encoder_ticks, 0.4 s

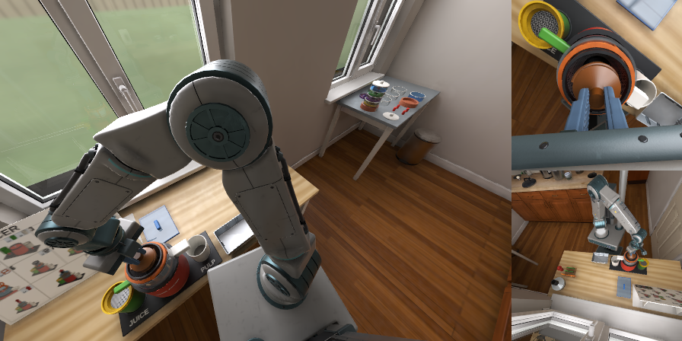R joints -28 16 41 117 -14 51 21, 247 372 260, 1 1 -100, 82 -57 0, 17. Torso joints 486. Base. Camera -4 120 775, 61 -26 -75, -39 -92 0
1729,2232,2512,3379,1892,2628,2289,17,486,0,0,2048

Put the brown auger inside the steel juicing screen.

1715,2255,2499,3396,1868,2593,2310,0,486,0,0,2048
